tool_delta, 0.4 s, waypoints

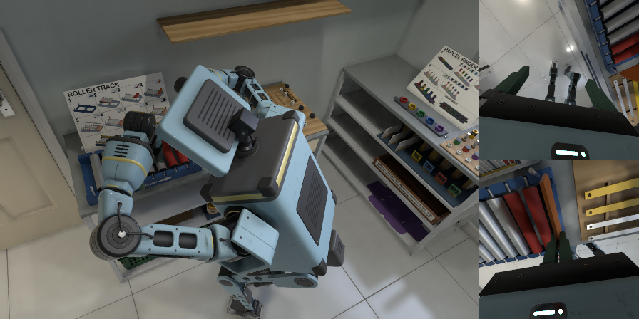R -155 955 1007, 0 100 0, 90 0 44, 4. L -231 815 641, 0 100 0, 31 0 95, 110. Base. Camera 1880, 5 75 66, 100 -7 0

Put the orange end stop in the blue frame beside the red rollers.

R499501531500500500496 B500500500
